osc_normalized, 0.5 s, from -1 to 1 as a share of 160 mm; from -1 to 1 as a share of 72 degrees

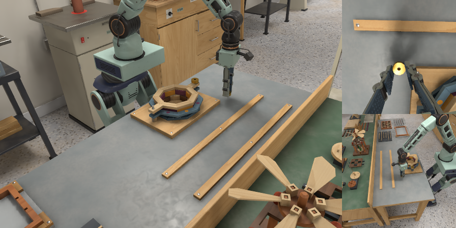R 505 119 53, 0 0 -100, 30 -95 0, 29. Base. Camera 1081 -785 662, -59 58 -56, 73 68 -5

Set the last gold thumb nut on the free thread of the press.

[-0.247, -0.690, 0.342, -0.003, -0.001, 0.426, 0.75, 0.000, 0.000, 0.000]
